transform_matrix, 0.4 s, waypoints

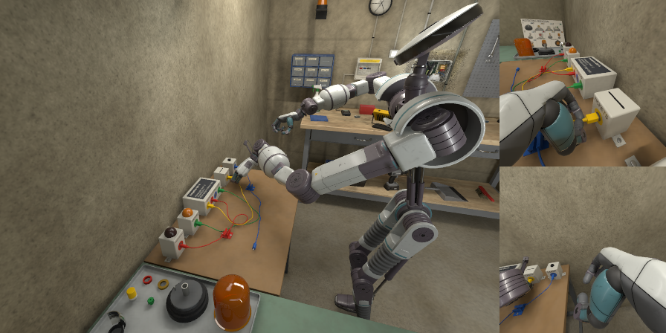R 604 -402 216, 22 60 -77, 94 -35 -1, 12, tips 24 36 133, 26 81 135, 9 54 93. L 806 -82 30, 53 -5 -85, -7 -100 2, 0, tips 22 -53 130, 28 -66 133, 9 -54 81. Base. Camera 388 1070 803, 24 -84 -49, -96 -27 -1
right matrix: 0.274 0.937 0.218 0.604 0.715 -0.350 0.605 -0.402 0.643 -0.009 -0.766 0.216; gripper: 0.012; thumb: 0.024 0.036 0.133; index: 0.026 0.081 0.135; middle: 0.009 0.054 0.093
left matrix: 0.845 -0.073 0.529 0.806 -0.053 -0.997 -0.053 -0.082 0.532 0.017 -0.847 0.030; gripper: 0.000; thumb: 0.022 -0.053 0.130; index: 0.028 -0.066 0.133; middle: 0.009 -0.054 0.081
base: 0.000 0.000 0.000

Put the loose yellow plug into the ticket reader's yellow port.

right matrix: 0.273 0.937 0.218 0.604 0.714 -0.349 0.606 -0.402 0.644 -0.010 -0.765 0.216; thumb: 0.025 0.036 0.133
left matrix: 0.845 -0.074 0.530 0.820 -0.054 -0.997 -0.054 -0.085 0.533 0.017 -0.846 0.031; thumb: 0.028 -0.075 0.117; index: 0.033 -0.046 0.119; middle: 0.009 -0.055 0.079
